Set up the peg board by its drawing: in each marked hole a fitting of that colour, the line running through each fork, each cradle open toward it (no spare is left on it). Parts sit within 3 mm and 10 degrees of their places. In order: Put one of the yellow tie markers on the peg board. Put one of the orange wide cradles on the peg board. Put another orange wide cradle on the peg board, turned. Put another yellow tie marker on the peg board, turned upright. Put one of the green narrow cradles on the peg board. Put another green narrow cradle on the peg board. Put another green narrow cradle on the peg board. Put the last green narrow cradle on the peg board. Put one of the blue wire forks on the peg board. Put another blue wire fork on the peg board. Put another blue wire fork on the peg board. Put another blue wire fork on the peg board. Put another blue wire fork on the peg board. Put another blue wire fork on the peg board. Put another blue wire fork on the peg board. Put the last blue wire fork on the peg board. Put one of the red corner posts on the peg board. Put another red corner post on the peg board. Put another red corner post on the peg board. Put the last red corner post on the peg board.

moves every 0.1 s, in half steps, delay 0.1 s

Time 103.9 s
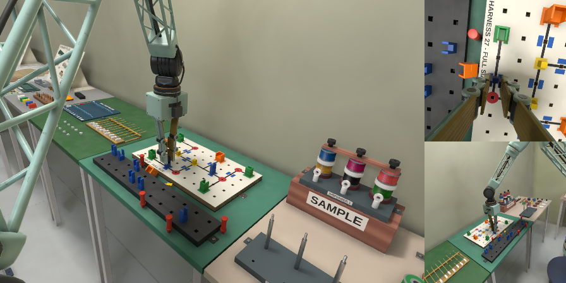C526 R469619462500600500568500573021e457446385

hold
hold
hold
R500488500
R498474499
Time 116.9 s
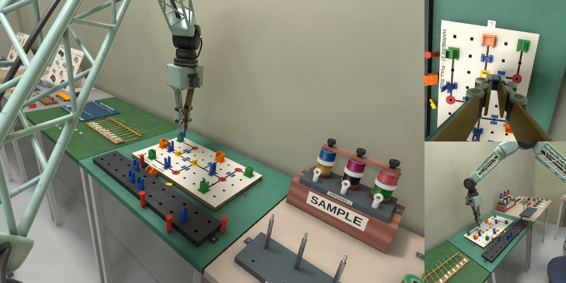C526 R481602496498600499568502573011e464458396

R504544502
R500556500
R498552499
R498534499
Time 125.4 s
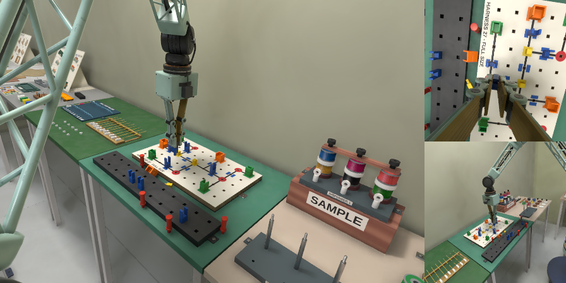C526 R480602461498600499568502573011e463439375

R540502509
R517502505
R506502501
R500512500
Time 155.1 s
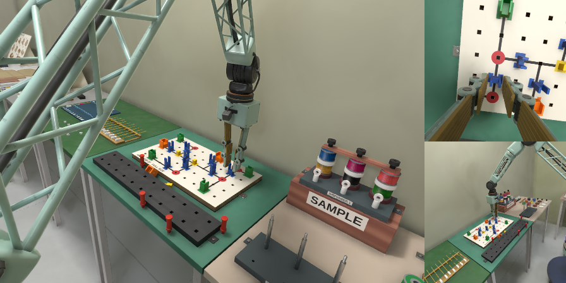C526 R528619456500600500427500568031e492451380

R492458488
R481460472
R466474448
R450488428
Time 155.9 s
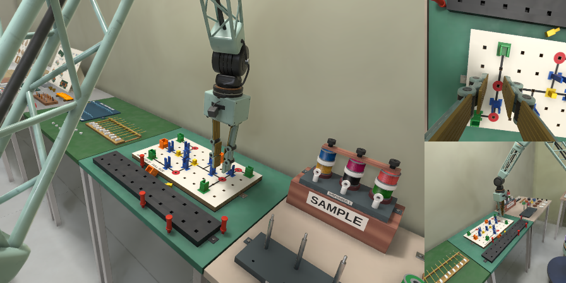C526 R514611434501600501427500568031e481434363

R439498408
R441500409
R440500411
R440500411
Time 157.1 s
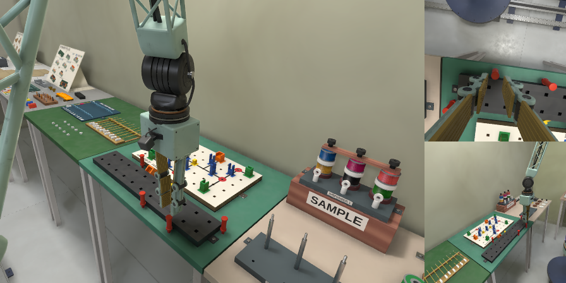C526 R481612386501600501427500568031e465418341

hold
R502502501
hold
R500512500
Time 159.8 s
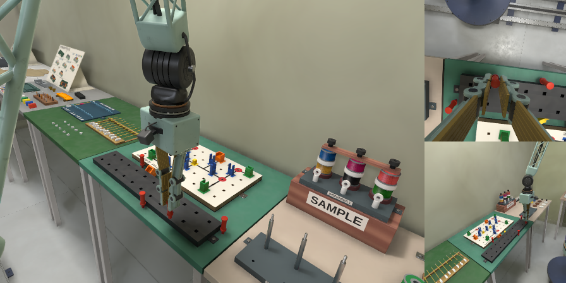C526 R481606386500600501428500570017e464417338

R551476579497518501500
R561494592498520499500
R566502600501522498500
R565502602503522497500
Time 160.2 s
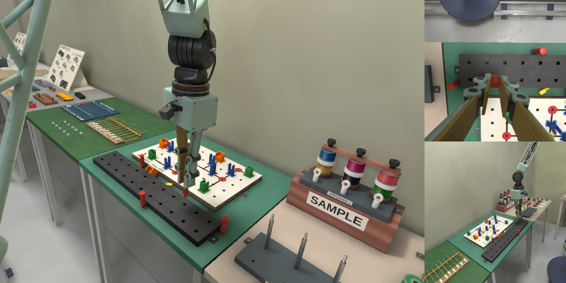C526 R492601403499600498438500578017e467418340

R566502600503520497500
R564504599503520497500
R564504599503522497500
R564504599504522495500
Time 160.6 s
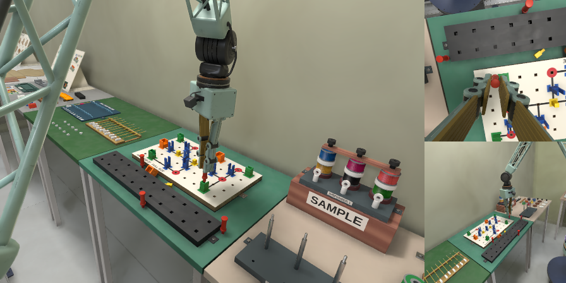C526 R505601424498600498450501587017e475426353

R563514597504520495500
R558528588505520498500
R545548567505516498500
R529558543505512498500
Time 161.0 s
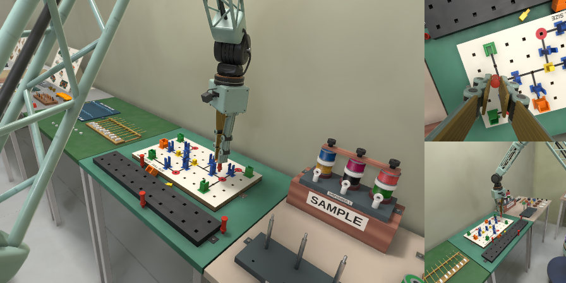C526 R518605443499600498464502593017e482436366

R513552521
R504536506
R500516500
R500506500
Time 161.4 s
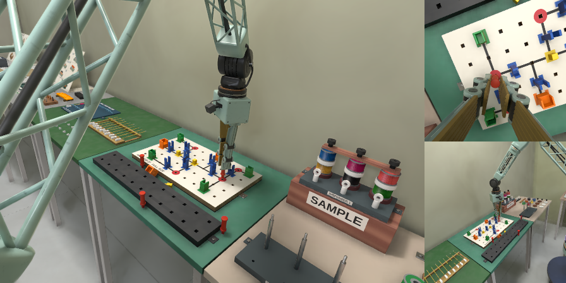C526 R520614447500600500467500594017e487443373

hold
hold
R498502499
R500506500
R500510500
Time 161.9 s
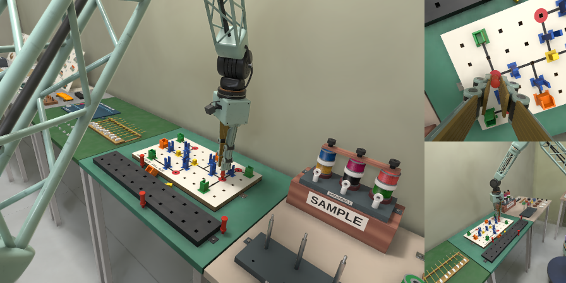C526 R520614447500600500467500594017e487443373

R500510500500496500500
R500506500500490500500
R500504500500480500500
R500506500500470500500
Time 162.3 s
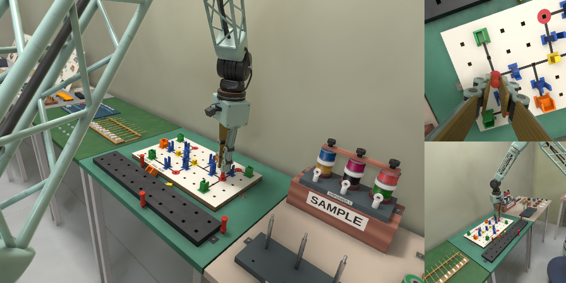C526 R520616447500600500462500593017e487444374

R500506500500462500500
R500508500500462500500
R500510500500476500500
R500514500500496500500
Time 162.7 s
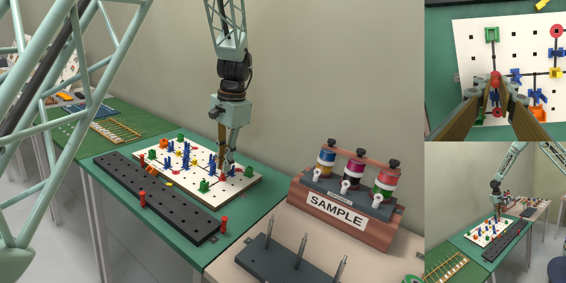C526 R520616447500600500440500580017e487444374

R500514500500506500500
R500516500
R500518500
R500518500
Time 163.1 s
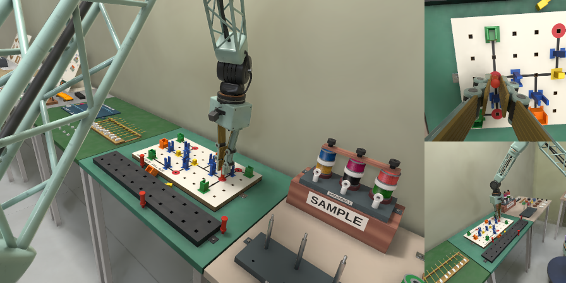C526 R520618447500600500442500581017e488446376

R500516500
R500508500
R500502500
R500498500
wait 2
R500498500500500500514
hold
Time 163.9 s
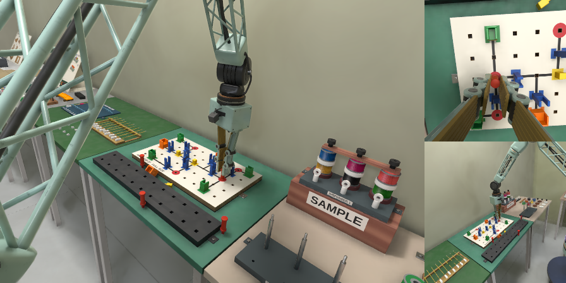C526 R520619447500600500442500581017e488446376

hold
hold
hold
hold
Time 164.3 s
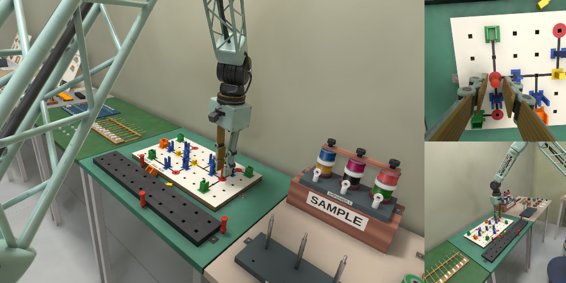C526 R520619447500600500442500581031e488446376

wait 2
R500486500
R500472500
R500460496
R498462488500502500500
R499474462500508500500
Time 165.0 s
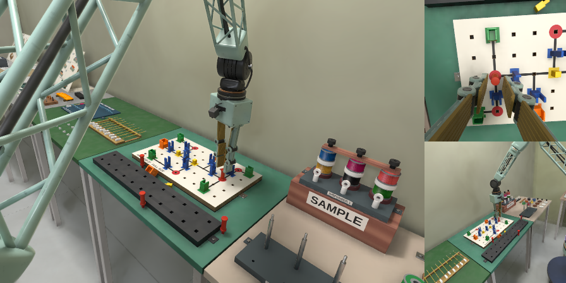C526 R520614447500600500442500581031e486443373

R497490436498512499500
R498498408498514499500
R497500392500516500500
R496498383499516502500
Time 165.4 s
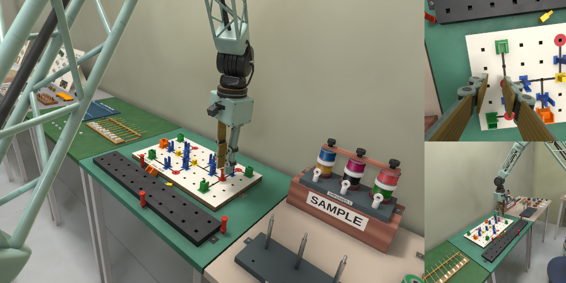C526 R520611435500600500448500585031e485437365

R495500385497516501500
R495500385496516500500
R495500385496516500500
R496502387496516500500
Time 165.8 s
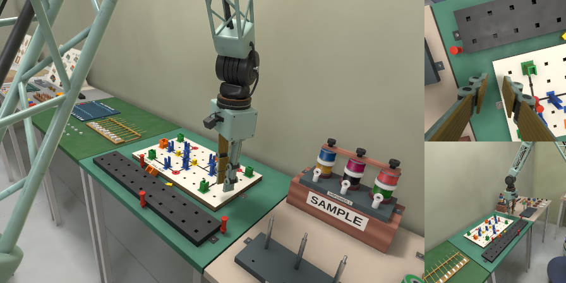C526 R519611410500600502458499591031e485428351

R498506394496516500500
R497508420495514502500
R498508449495510502500
R499504478
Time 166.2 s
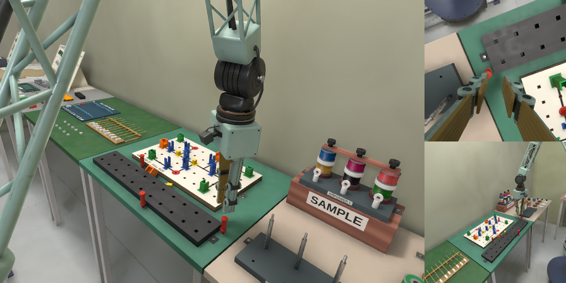C526 R518612388500600502470498595031e486423340

hold
hold
hold
hold
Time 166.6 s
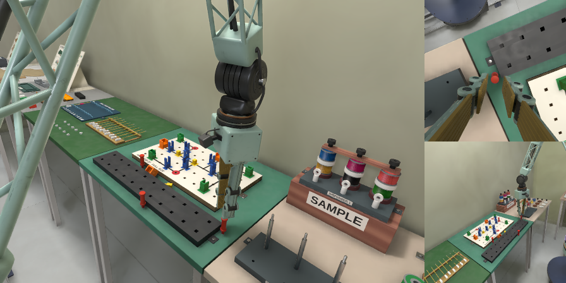C526 R518612386500600500471500596031e486423340

hold
R500512500
R501524498
R503534499
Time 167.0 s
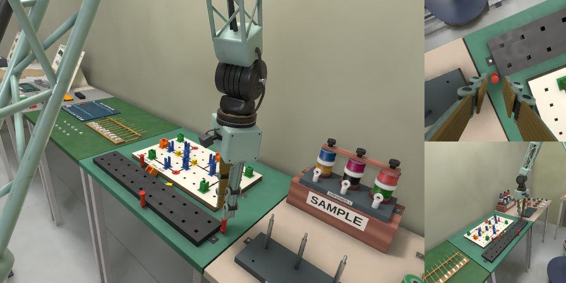C526 R518613386500600500471500596031e487424341

R500536500
R500528500
R500516500
R501506498
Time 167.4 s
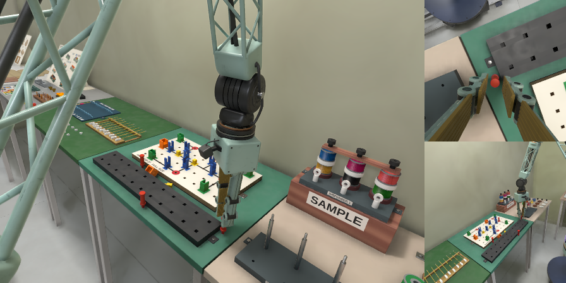C526 R518620386500600500471500596031e491427346

hold
hold
hold
R500500500500500500478
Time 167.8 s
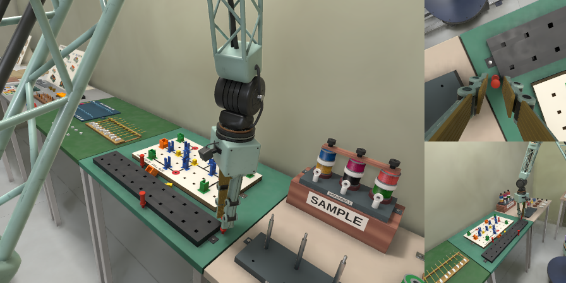C526 R518620386500600500471500596031e491428347

hold
hold
hold
hold
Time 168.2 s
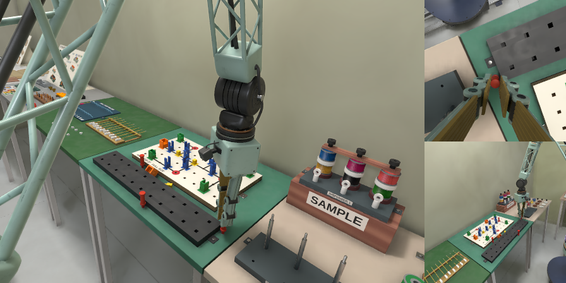C526 R518620386500600500471500596017e491428347

hold
R500484500
R499466502
R498436504500502500500
R503418512500504500500
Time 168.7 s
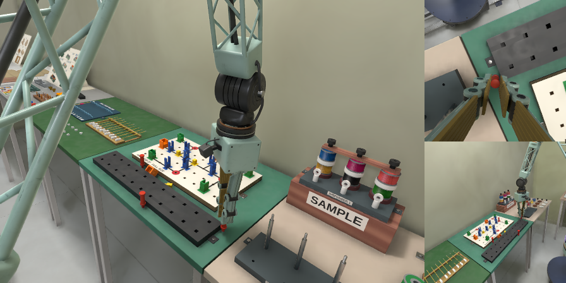C526 R518616386500600500471500596017e487424342

R508422536500510500500
R515448565499516502500
R522476595497520501500
R525492609500522500500
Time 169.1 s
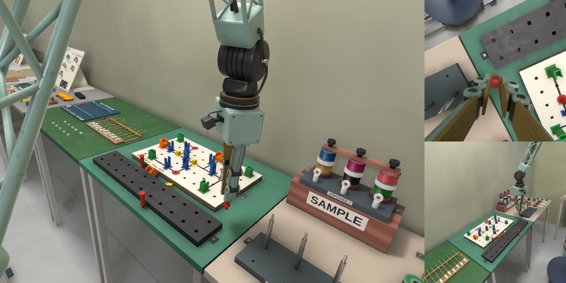C526 R520602395500600500479500598017e483422340

R528502617503524499500
R527504619504524500500
R527502619504524500500
R527502619504524500500
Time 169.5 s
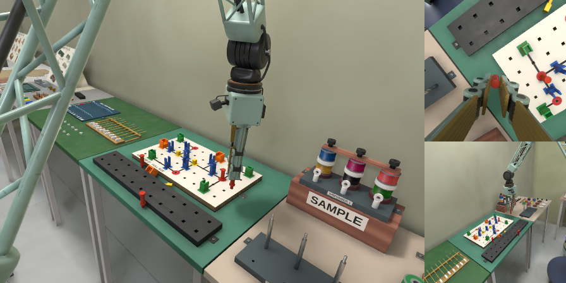C526 R525601416499600498494502600017e486428350

R525502618505522498500
R528504617505522498500
R528504617505524498500
R526506616505524498500
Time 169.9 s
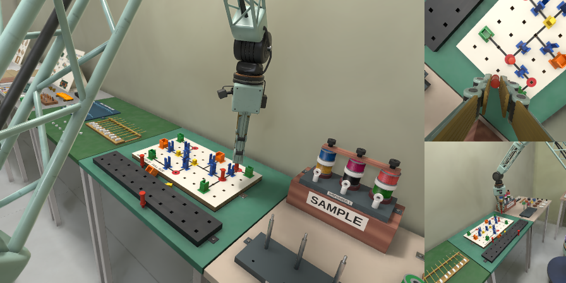C526 R532601443499600498513502599017e490441368

R521516603503522497500
R518528584505520498500
R512548553505514498500
R507558525
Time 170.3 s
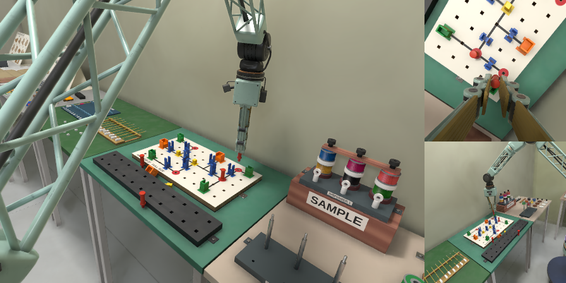C526 R536604461500600498527502596017e493449378

R501554507
R500536500
R498516499
R500506500
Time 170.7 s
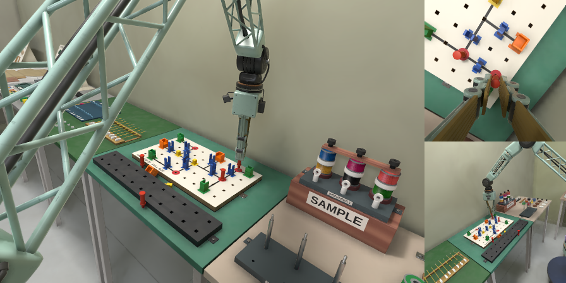C526 R536614464500600500529500596017e495455382

hold
hold
R500502500
R499506502
R499510502
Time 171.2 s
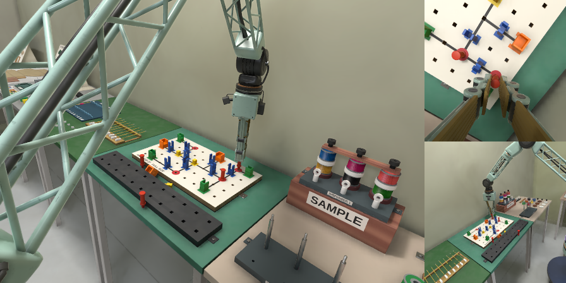C526 R536614464500600500529500596017e495455382

R500510500500492500500
R500506500500484500500
R500504500500474500500
R500504500500466500500
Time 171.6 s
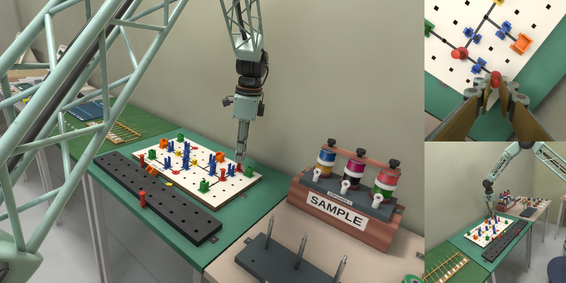C526 R536616464500600500522500598017e495456383

R500504500500462500500
R500506500500468500500
R500510500500486500500
R500514500500502500500
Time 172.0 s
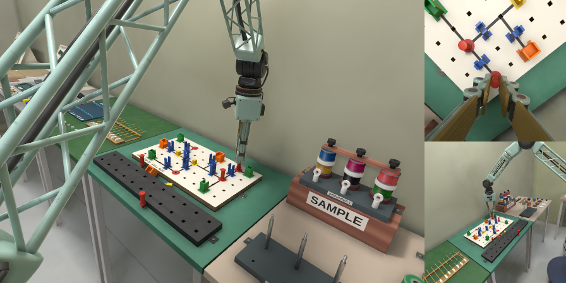C526 R536616464500600500498500600017e495456383

R500518500
R500518500
R500520500
R500520500
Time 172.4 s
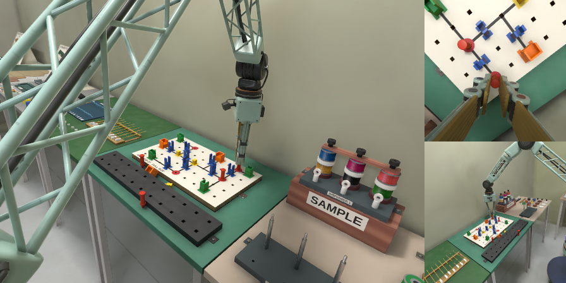C526 R536618464500600500500500600017e496457384

R500512500
R500504500
R500500500
R500498500
hold
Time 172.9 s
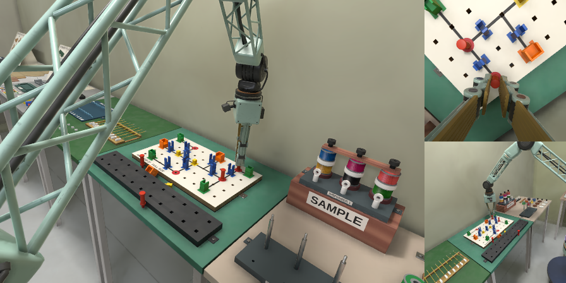C526 R536619464500600500500500600017e496457384

hold
R500498500500502500510
R500498500500502500509
hold
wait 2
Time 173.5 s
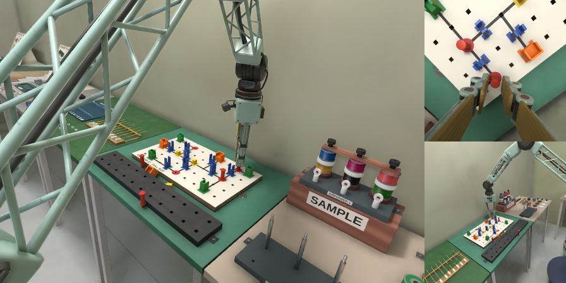C526 R536619464500600500501500600026e496457384

hold
R500486500500500500505
R498472499
R497460497
R490462493
R470472478499502502500
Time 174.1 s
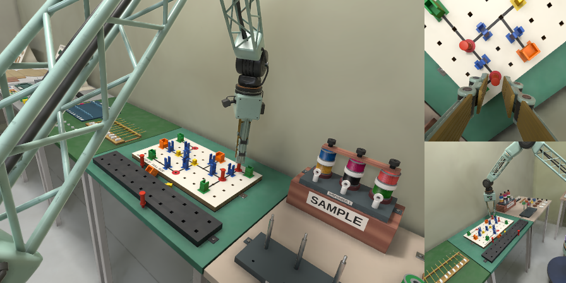C526 R536614464500600500501500600031e495455382

R446488464499506502500
R424500448500506500500
R411500438498506499500
R404498435497506501500
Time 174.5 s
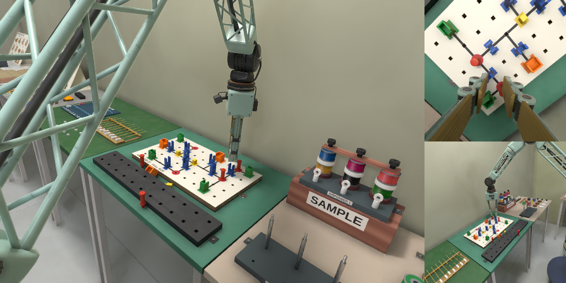C526 R526611457500600501504499600031e489447377

R406498435497508501500
R407498434497508503500
R405498433498506504500
R406502435498506504500
